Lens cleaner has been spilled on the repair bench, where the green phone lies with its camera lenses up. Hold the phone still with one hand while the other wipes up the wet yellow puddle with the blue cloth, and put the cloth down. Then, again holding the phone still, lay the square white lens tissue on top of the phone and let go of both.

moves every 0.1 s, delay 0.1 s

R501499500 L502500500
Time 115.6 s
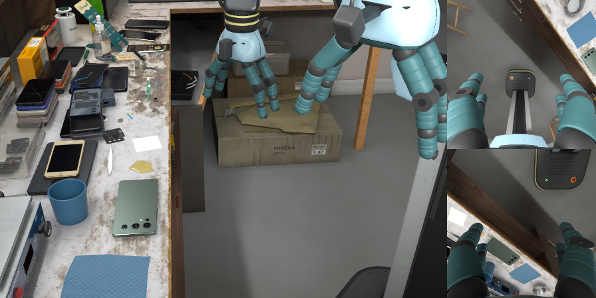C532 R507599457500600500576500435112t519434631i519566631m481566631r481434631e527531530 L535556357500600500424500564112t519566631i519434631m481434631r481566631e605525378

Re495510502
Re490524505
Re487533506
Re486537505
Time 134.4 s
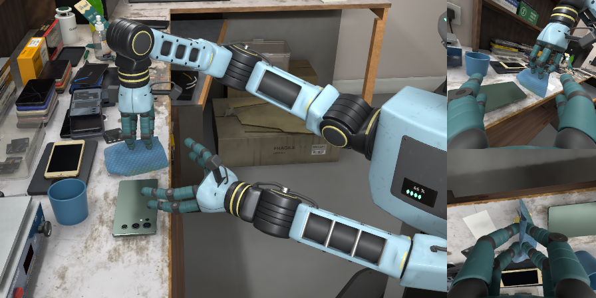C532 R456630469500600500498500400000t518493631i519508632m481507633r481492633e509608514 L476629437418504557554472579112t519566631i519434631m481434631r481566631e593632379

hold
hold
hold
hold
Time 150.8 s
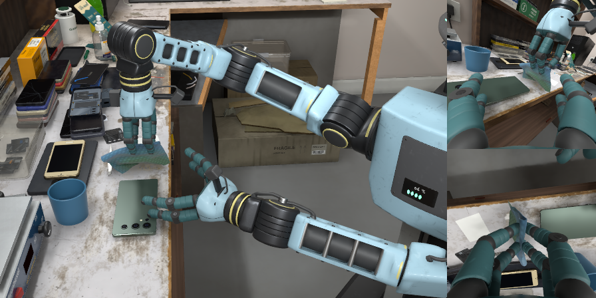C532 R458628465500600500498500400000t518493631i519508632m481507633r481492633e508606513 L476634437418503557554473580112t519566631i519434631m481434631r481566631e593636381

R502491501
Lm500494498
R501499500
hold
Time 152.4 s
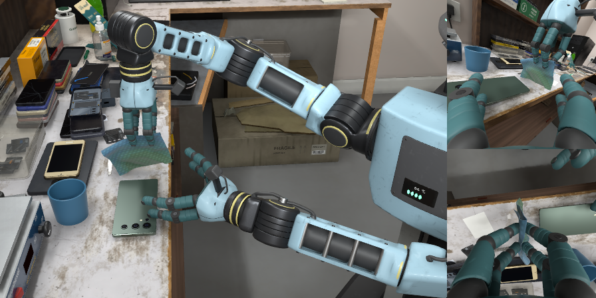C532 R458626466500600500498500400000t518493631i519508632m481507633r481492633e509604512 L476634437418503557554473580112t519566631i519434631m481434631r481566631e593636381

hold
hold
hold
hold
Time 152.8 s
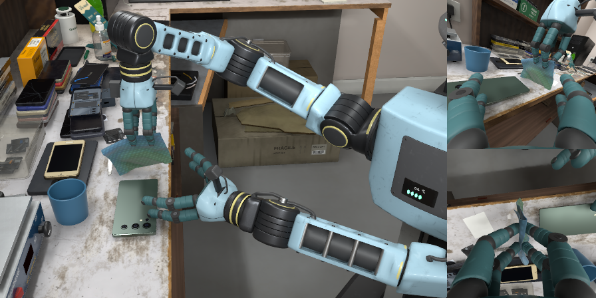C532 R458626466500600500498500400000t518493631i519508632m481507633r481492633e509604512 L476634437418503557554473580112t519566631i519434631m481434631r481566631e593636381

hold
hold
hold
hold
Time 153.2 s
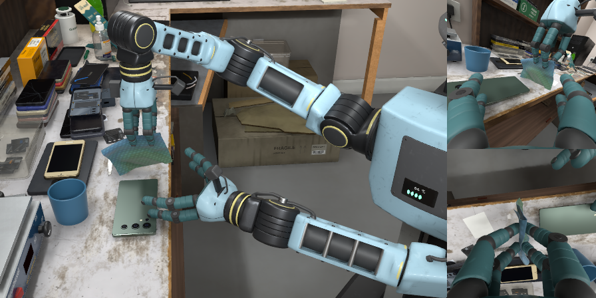C532 R458626466500600500498500400000t518493631i519508632m481507633r481492633e509604512 L476634437418503557554473580112t519566631i519434631m481434631r481566631e593636381

hold
hold
hold
hold
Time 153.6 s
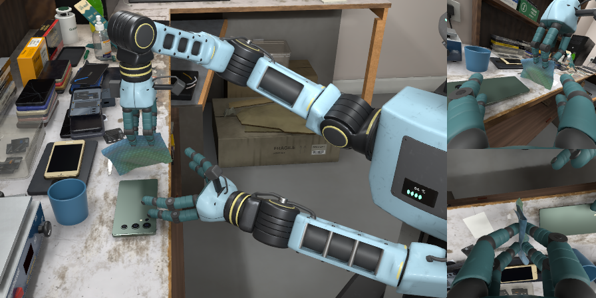C532 R458626466500600500498500400000t518493631i519508632m481507633r481492633e509604512 L476634437418503557554473580112t519566631i519434631m481434631r481566631e593636381

hold
hold
hold
hold
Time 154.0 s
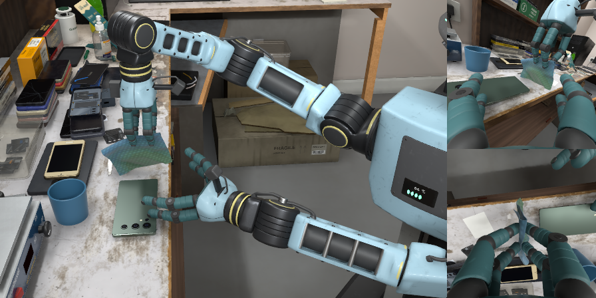C532 R458626466500600500498500400000t518493631i519508632m481507633r481492633e509604512 L476634437418503557554473580112t519566631i519434631m481434631r481566631e593636381

hold
hold
hold
hold
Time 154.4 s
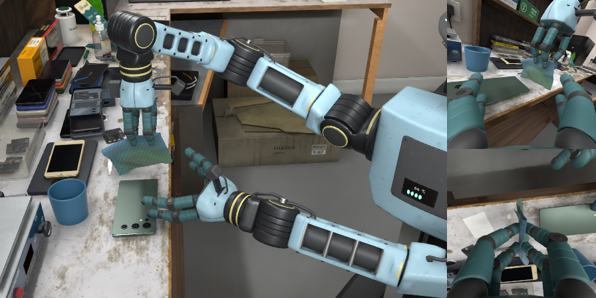C532 R458626466500600500498500400000t518493631i519508632m481507633r481492633e509604512 L476634437418503557554473580112t519566631i519434631m481434631r481566631e593636381

hold
hold
hold
hold
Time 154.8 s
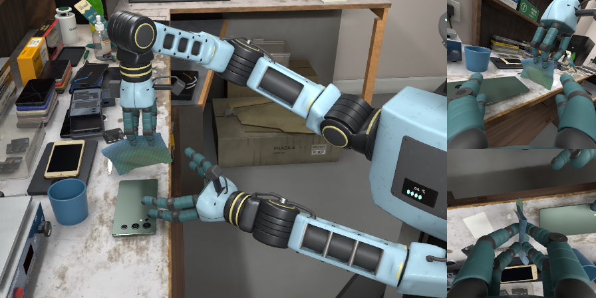C532 R458626466500600500498500400000t518493631i519508632m481507633r481492633e509604512 L476634437418503557554473580112t519566631i519434631m481434631r481566631e593636381

hold
hold
hold
hold
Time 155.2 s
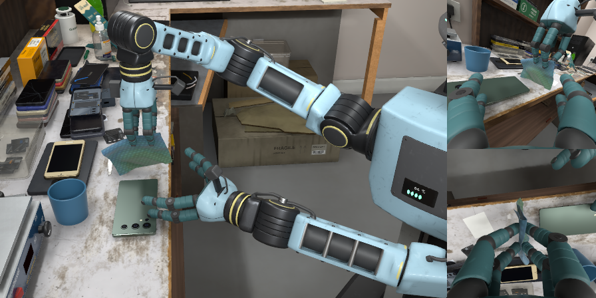C532 R458626466500600500498500400000t518493631i519508632m481507633r481492633e509604512 L476634437418503557554473580112t519566631i519434631m481434631r481566631e593636381

hold
hold
hold
hold
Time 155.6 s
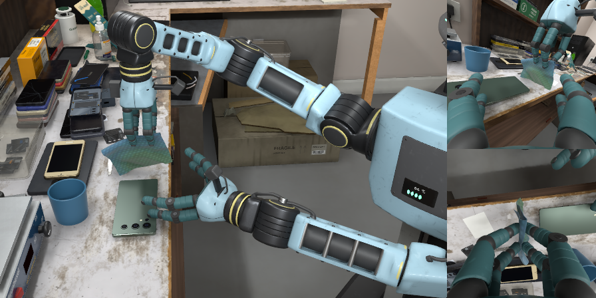C532 R458626466500600500498500400000t518493631i519508632m481507633r481492633e509604512 L476634437418503557554473580112t519566631i519434631m481434631r481566631e593636381

hold
hold
hold
hold
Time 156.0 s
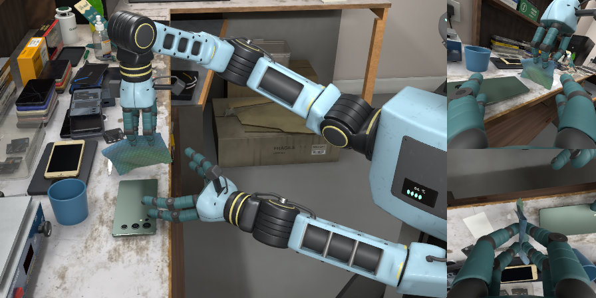C532 R458626466500600500498500400000t518493631i519508632m481507633r481492633e509604512 L476634437418503557554473580112t519566631i519434631m481434631r481566631e593636381

hold
hold
hold
hold
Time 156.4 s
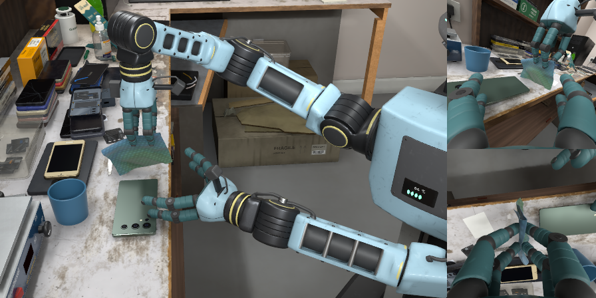C532 R458626466500600500498500400000t518493631i519508632m481507633r481492633e509604512 L476634437418503557554473580112t519566631i519434631m481434631r481566631e593636381

hold
hold
hold
hold
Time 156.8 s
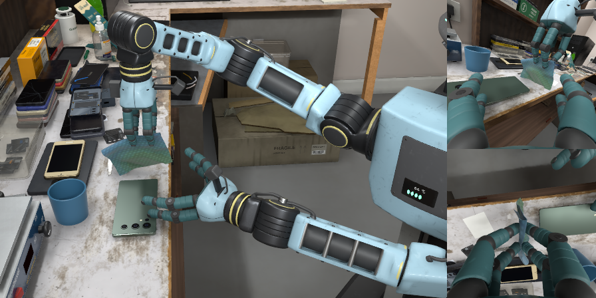C532 R458626466500600500498500400000t518493631i519508632m481507633r481492633e509604512 L476634437418503557554473580112t519566631i519434631m481434631r481566631e593636381

hold
hold
hold
hold
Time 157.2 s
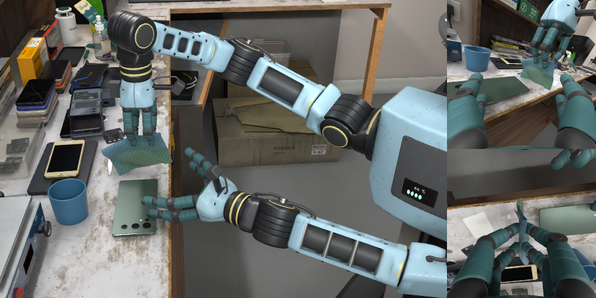C532 R458626466500600500498500400000t518493631i519508632m481507633r481492633e509604512 L476634437418503557554473580112t519566631i519434631m481434631r481566631e593636381

hold
hold
hold
hold
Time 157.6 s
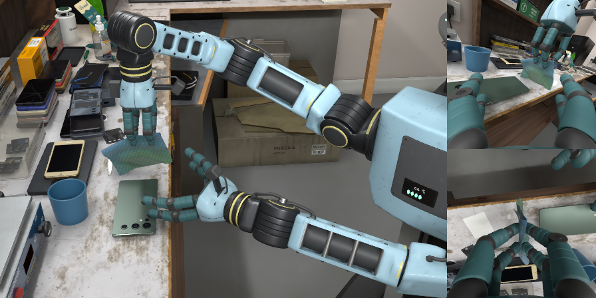C532 R458626466500600500498500400000t518493631i519508632m481507633r481492633e509604512 L476634437418503557554473580112t519566631i519434631m481434631r481566631e593636381

hold
hold
hold
hold
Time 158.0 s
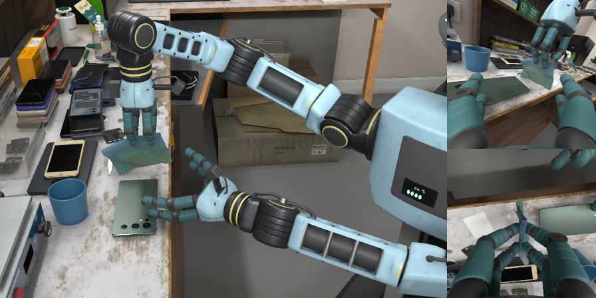C532 R458626466500600500498500400000t518493631i519508632m481507633r481492633e509604512 L476634437418503557554473580112t519566631i519434631m481434631r481566631e593637381

hold
hold
hold
hold
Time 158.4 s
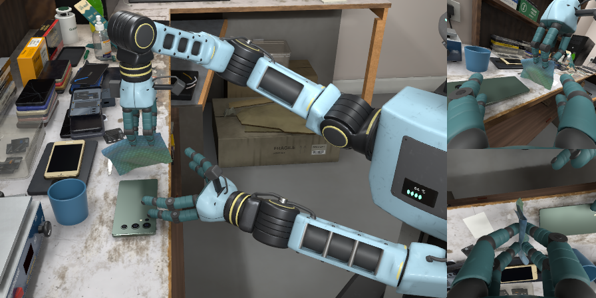C532 R458626466500600500498500400000t518493631i519508632m481507633r481492633e509604512 L476634437418503557554473580112t519566631i519434631m481434631r481566631e593637381

hold
hold
hold
hold
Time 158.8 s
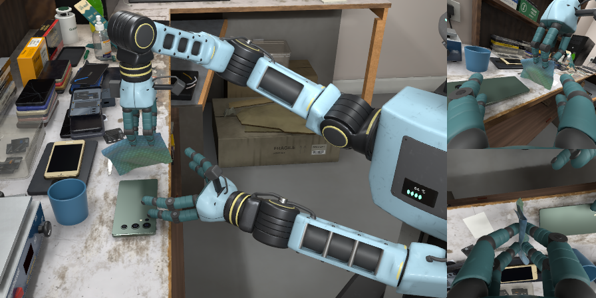C532 R458626466500600500498500400000t518493631i519508632m481507633r481492633e509604512 L476634437418503557554474580112t519566631i519434631m481434631r481566631e593637381

hold
Lm500495497
hold
hold
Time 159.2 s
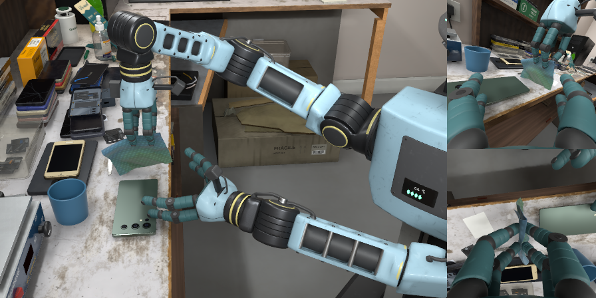C532 R458626466500600500498500400000t518493631i519508632m481507633r481492633e509604512 L475634437418503557554474580112t519566631i519434631m481434631r481566631e593637381

hold
Lm500494498
hold
hold
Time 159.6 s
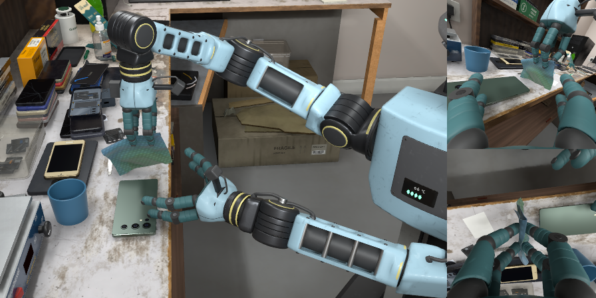C532 R458626466500600500498500400000t518493631i519508632m481507633r481492633e509604512 L476634437418503557554474580112t519566631i519434631m481434631r481566631e593637381

hold
hold
Lm500495498
hold
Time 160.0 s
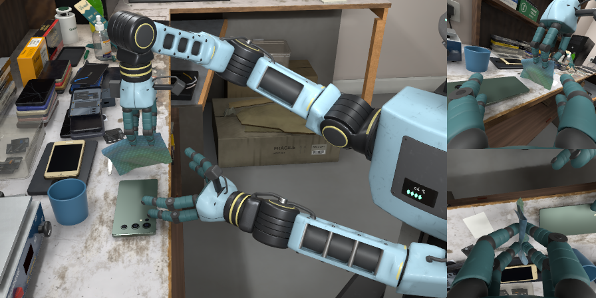C532 R458626466500600500498500400000t518493631i519508632m481507633r481492633e509604512 L476634437418503557554474580112t519566631i519434631m481434631r481566631e593637381

hold
hold
hold
hold
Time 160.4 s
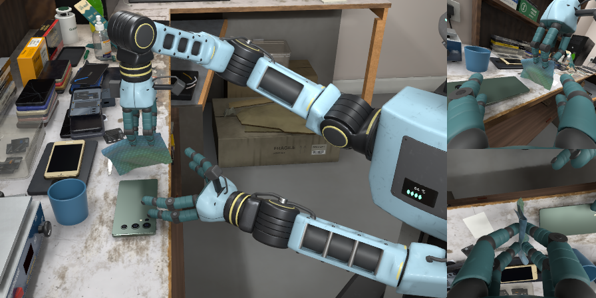C532 R458626466500600500498500400000t518493631i519508632m481507633r481492633e509604512 L476634437418503557554474580112t519566631i519434631m481434631r481566631e593637381

hold
hold
hold
hold
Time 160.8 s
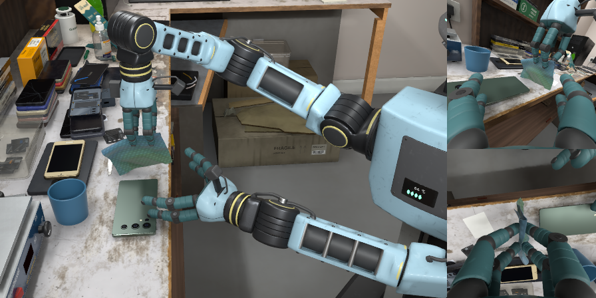C532 R458626466500600500498500400000t518493631i519508632m481507633r481492633e509604512 L476634437418503557554474580112t519566631i519434631m481434631r481566631e593637381

hold
Lm500495498
hold
R502495493 L505496498
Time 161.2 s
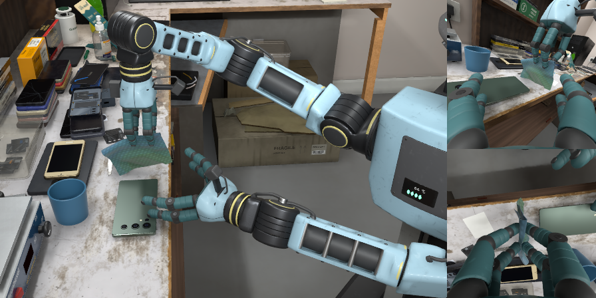C532 R458626466500600500498500400000t518493631i519508632m481507633r481492633e509604512 L476634437418503557554474580112t519566631i519434631m481434631r481566631e593637381

R503487482499500502500e497493489 L513486495
R506481468498500503500e495490481 L525479489501501498500
R508481456497500504500 L537478483500503498500m500500501
R508486447496500504500 L546484478499505497500m500503501
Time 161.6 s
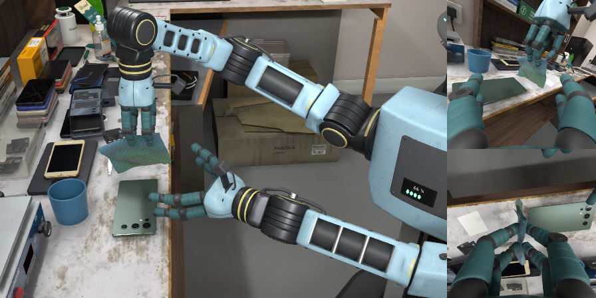C532 R459622458498600499498499400000t518493631i519508632m481507633r481492633e508602509 L481630435418504557554472579112t519566631i519434631m481430629r481566631e595632375

R506492442496500504500 L550489475499507496500m500504502
R505496440495500504500 L552491474498508496500
R504499440495500505500 L552492473498509495500
R502499440495500505500 L552492473498509495500m500501500
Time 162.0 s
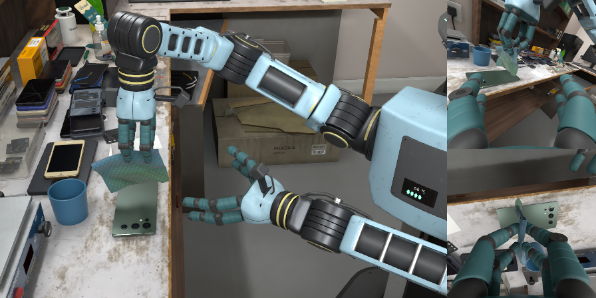C532 R460619435492600494498494400000t518493631i519508632m481507633r481492633e507595494 L500626424423509563559471575112t519566631i519434631m481433631r481566631e611623354

R501499439495499505500e503487458 L552493473498509495500e541501470
R499498439495500505500 L550493474498509496500e540501475
R497498439495500505500 L548494475497509496500e538505479
R496499440495500506500 L543494478498508497500
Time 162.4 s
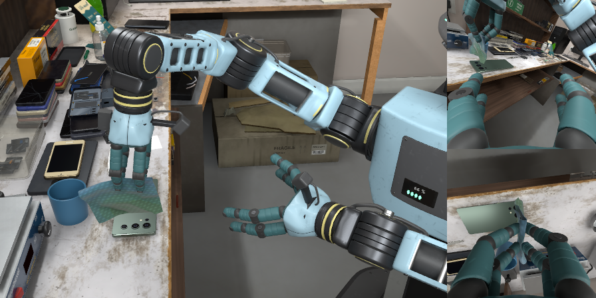C532 R460619413487599490499489401000t518493631i519508632m481507633r481492633e508590477 L518624414430515570564469570112t519566631i519434631m481434631r481566631e626623344

R495502440495500506500 L537495481498507497500
R496513447495500506500 L527496487499505498500
R497529458495500505500 L515498493
R498541474495500505500 L506499498
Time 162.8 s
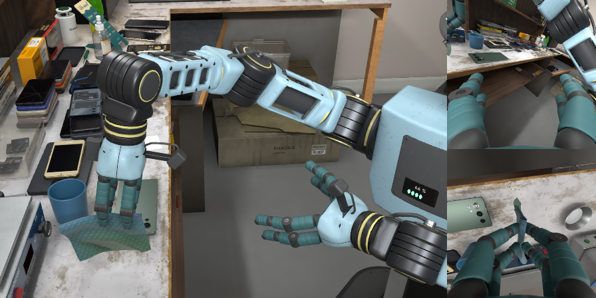C532 R458623393482597485500485401000t518493631i519508632m481507633r481492633e510592461 L528623408435518574567468567112t519566631i519434631m481434631r481566631e634625340

R498544487496500505500
R499539495496500504500e491511515
R500532498497500503500e494508513 Le499498500
R501522500
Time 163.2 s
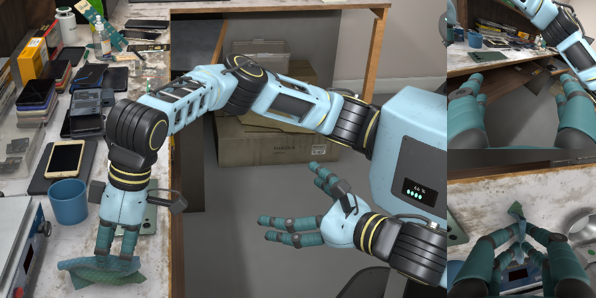C532 R457637389477596481500481402000t518493631i519508632m481507633r481492633e507596465 L528623409435518574567468567112t519566631i519434631m481434631r481566631e634625340

R501511501499499501500
R501503501
hold
hold
